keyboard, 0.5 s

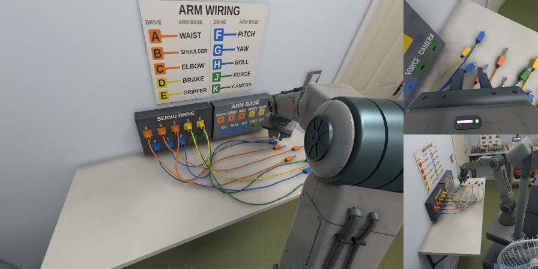R 323 409 558, 29 87 41, 81 0 -59, 33. Base. Head 6 36. Camera 463, 0 58 81, 100 0 0

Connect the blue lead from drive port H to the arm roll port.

> a6 f1 w4 e31 x4
